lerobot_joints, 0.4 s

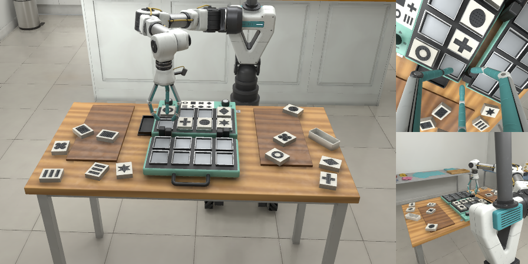R joints 118 47 -100 80 101 -94 34, 711 -352 106, 1 0 -100, 100 -2 1, 52, tips 0 -32 199, 28 16 199, -28 16 199. Torso joints 200. Base. Camera 2205 -160 976, -85 -4 -53, -5 100 0
{"j1.pos": 118.5, "j2.pos": 47.1, "j3.pos": -99.7, "j4.pos": 80.5, "j5.pos": 100.5, "j6.pos": -94.1, "j7.pos": 33.7, "grip.pos": 30, "thumb_x.pos": 0.0, "thumb_y.pos": -32.2, "thumb_z.pos": 199.0, "index_x.pos": 27.9, "index_y.pos": 16.4, "index_z.pos": 199.4, "middle_x.pos": -27.7, "middle_y.pos": 16.2, "middle_z.pos": 199.1, "t1.pos": 199.9, "forward.pos": 0.0, "left.pos": 0.0, "turn_left.pos": 0.0}

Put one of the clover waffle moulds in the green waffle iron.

{"j1.pos": 118.5, "j2.pos": 47.2, "j3.pos": -99.7, "j4.pos": 80.5, "j5.pos": 100.6, "j6.pos": -94.1, "j7.pos": 33.7, "grip.pos": 29, "thumb_x.pos": 0.0, "thumb_y.pos": -32.3, "thumb_z.pos": 199.0, "index_x.pos": 27.7, "index_y.pos": 16.4, "index_z.pos": 199.5, "middle_x.pos": -27.9, "middle_y.pos": 16.5, "middle_z.pos": 199.2, "t1.pos": 199.9, "forward.pos": 47.6, "left.pos": -94.0, "turn_left.pos": 0.0}
